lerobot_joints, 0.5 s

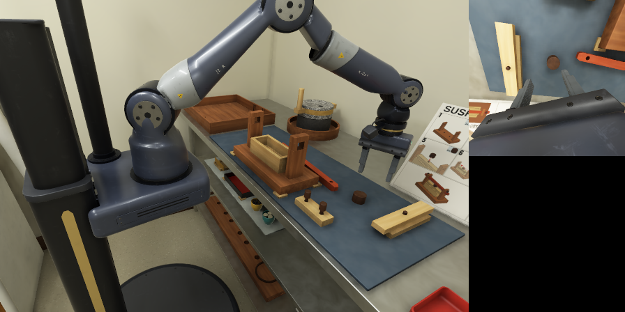R joints 32 58 57 0 65 -49, 557 -311 114, 0 0 -100, -29 96 0, 60. Torso joints 532. Base. Camera -109 -616 471, 49 74 -46, 84 -54 2
{"j1.pos": 32.1, "j2.pos": 57.8, "j3.pos": 57.0, "j4.pos": 0.2, "j5.pos": 64.9, "j6.pos": -49.2, "grip.pos": 55, "t1.pos": 531.7, "forward.pos": 0.0, "left.pos": 0.0, "turn_left.pos": 0.0}

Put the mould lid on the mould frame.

{"j1.pos": 39.0, "j2.pos": 67.9, "j3.pos": 39.2, "j4.pos": -0.3, "j5.pos": 72.7, "j6.pos": -34.8, "grip.pos": 55, "t1.pos": 531.7, "forward.pos": 0.0, "left.pos": 0.1, "turn_left.pos": 0.0}
